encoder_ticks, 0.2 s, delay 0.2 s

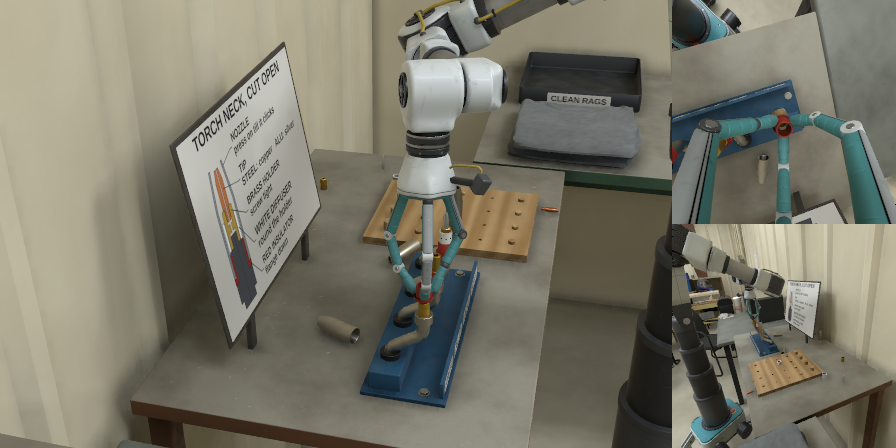R joints 58 28 -78 118 61 -91 71, 469 28 168, 5 15 -99, 97 24 9, 17, tips 0 -15 199, 12 7 199, -14 7 199. Torso joints 502. Base. Camera 831 1052 869, -20 -86 -48, -97 24 -2
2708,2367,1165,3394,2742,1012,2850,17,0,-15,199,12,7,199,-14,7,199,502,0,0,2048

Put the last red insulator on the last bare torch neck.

2696,2366,1156,3384,2727,1024,2844,2,0,-6,197,-1,-1,194,0,-1,193,502,0,0,2048
